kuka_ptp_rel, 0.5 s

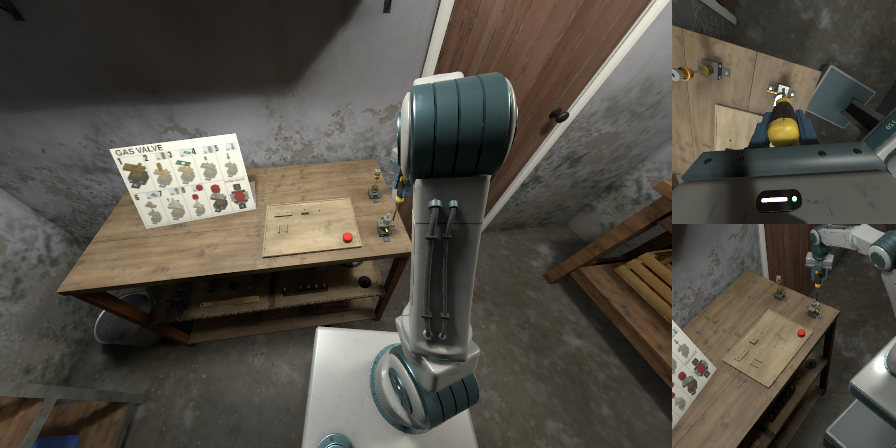R joints -25 23 -34 99 14 63 44, 551 -13 222, 1 0 -100, -84 -54 0, 32. Torso joints 524. Camera -1 156 691, 64 4 -77, 7 -100 0

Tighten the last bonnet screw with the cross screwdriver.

PTP_REL {A1 -9.56, A2 5.05, A3 -14.62, A4 -1.36, A5 8.69, A6 3.09, A7 57.38}
GRIP(23.3)
